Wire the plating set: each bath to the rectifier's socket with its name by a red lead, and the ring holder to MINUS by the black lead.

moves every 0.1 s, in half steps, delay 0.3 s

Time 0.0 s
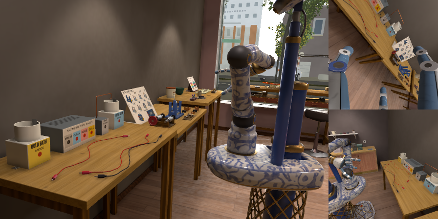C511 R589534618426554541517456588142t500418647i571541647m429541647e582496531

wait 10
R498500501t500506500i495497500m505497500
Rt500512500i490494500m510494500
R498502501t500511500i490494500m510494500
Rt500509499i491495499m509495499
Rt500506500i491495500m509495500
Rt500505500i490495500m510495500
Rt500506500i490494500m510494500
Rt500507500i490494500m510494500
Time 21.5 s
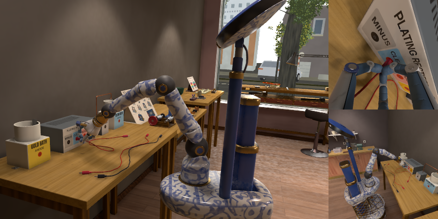C511 R397613595435571528501464593001t500489632i504502628m491505633e506532556

hold
Rt500518486i485491485m523486477
R503500501t500515489i488493489m519487482
Rt500514490i490494491m517488484
hold
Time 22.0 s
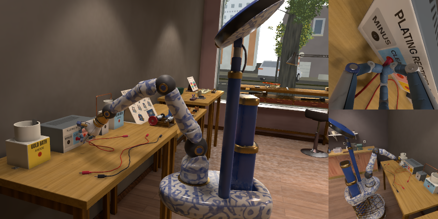C511 R397613595434570528501464593000t500491633i504503629m492507634e507531555

Ri489493491
Rt500514489i488493490m518487483
Rt500508492i494496494m512491488
R502498499t500497498i504502500m500498495
Rt500490500i512507503m491503498
Rt500489501i512507503m489504499
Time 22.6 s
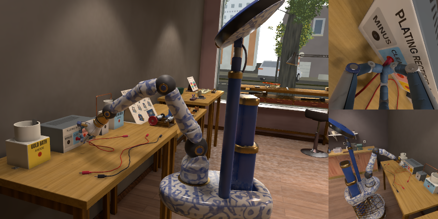C511 R397613595434570528501464593000t500491633i505503629m492507634e507531555

Rt500491501i509505503
Rt500497500m496502501
hold
hold
R502500499
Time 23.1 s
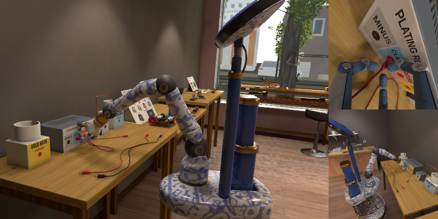C511 R398613595434570528501464593023t500479633i516509632m483510632e508531555

R504496499
R509486497500506500500
R518476496500514500500
R523472498499524498500
R526472508499532498500e511500454
R526480518499536498500e503506454
R525486527499540498500
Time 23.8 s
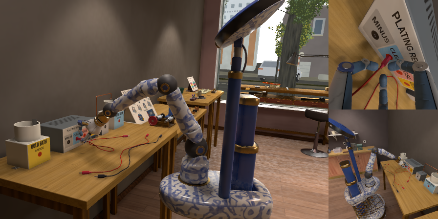C511 R400610594435570531505464593024t500480633i517510633m482510632e510530552

R522494530499542496500
R521498535499542496500
R522502537497542497500
R522502537497542497500
R522500537497542497500
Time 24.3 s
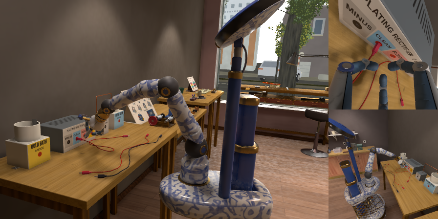C511 R407605599450572548534465587024t500480633i517510633m482510632e509533541

R522500537497542497500
R522502537497542497500
R522502537496542499500
R522500537496542499500
R522500539496540499500
